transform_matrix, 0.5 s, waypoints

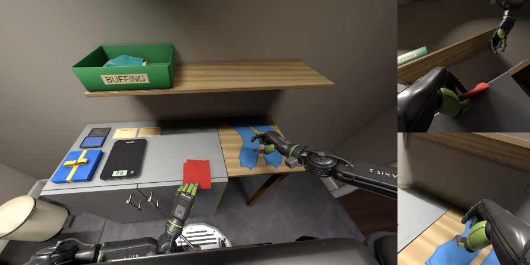R 425 -281 910, 35 43 -83, 90 10 43, 17, tips 15 25 124, 15 69 125, 6 43 74, -10 40 66, -21 39 60. L 307 -14 799, 81 -44 -38, -34 18 -92, 3, tips 15 -33 123, 16 -59 125, 6 -44 73, -10 -41 66, -21 -39 59. Base. Camera 99 -8 1381, 67 -5 -74, -8 -100 0
right matrix: -0.271 0.896 0.353 0.425 0.898 0.103 0.428 -0.281 0.348 0.432 -0.832 0.910; gripper: 0.017; thumb: 0.015 0.025 0.124; index: 0.015 0.069 0.125; middle: 0.006 0.043 0.074; ring: -0.010 0.040 0.066; little: -0.021 0.039 0.060
left matrix: -0.473 -0.337 0.814 0.307 -0.881 0.180 -0.437 -0.014 0.001 -0.924 -0.382 0.799; gripper: 0.003; thumb: 0.015 -0.033 0.123; index: 0.016 -0.059 0.125; middle: 0.006 -0.044 0.073; ring: -0.010 -0.041 0.066; little: -0.021 -0.039 0.059
base: 0.000 0.000 0.000

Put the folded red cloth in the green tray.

right matrix: -0.270 0.896 0.352 0.425 0.898 0.103 0.428 -0.281 0.348 0.432 -0.832 0.910; little: -0.021 0.039 0.059
left matrix: -0.472 -0.338 0.814 0.310 -0.882 0.180 -0.436 -0.015 0.001 -0.924 -0.383 0.804; gripper: 0.000; thumb: 0.015 -0.037 0.124; index: 0.017 -0.054 0.126; middle: 0.006 -0.044 0.074; little: -0.021 -0.039 0.060
